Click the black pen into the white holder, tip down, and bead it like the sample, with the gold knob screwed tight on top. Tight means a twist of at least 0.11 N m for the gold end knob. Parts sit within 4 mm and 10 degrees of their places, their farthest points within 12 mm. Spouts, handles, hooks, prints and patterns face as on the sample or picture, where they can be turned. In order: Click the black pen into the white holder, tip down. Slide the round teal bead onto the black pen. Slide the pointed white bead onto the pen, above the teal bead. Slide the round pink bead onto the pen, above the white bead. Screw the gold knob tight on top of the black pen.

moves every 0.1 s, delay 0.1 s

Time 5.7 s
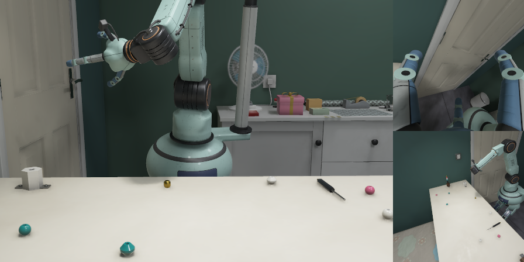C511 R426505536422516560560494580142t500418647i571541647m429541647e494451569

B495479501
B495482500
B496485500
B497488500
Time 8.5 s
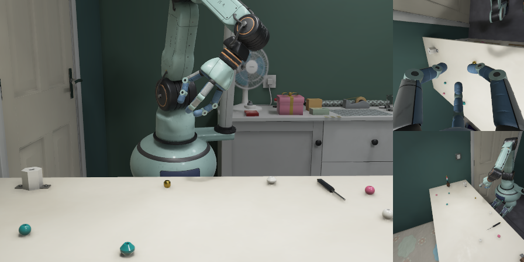C511 R501538512440580500562547437041t500470647i524513647m476513647e496450575

R549519486476535486500t500509497i489494495m511494495
R548518486478537487500t500502501i505503502m495503502
R548518487480538487500t500500501i504502501
R547518487482538486500
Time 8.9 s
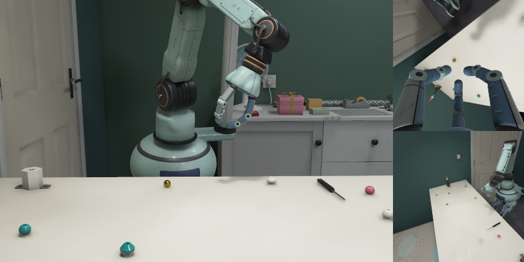C511 R523546506456590499522510403028t500476646i518510645m482510645e503455568

R547518487484539486500i503502501m497502501
R546518487486541487500
R546518486488542487500
R547518486489542487500
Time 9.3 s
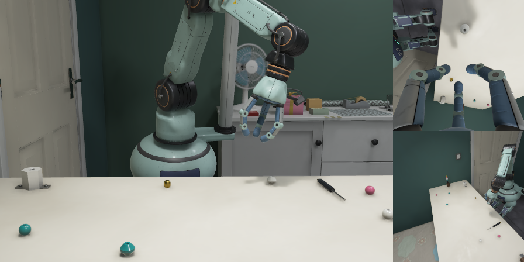C511 R543554501472596499463489408037t500473647i523513647m477513647e510461561

R547519487491543487500
R546519487493543488500
R545522487495542488500
R544525487497540489500
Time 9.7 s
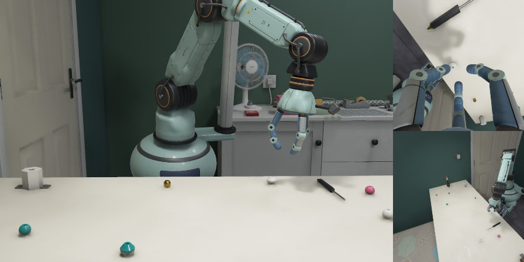C511 R562561496487599499418489443037t500473647i523513647m477513647e516467556

R539527488498531492500
R532528490499519495500
R522522493500509497500
R512515496
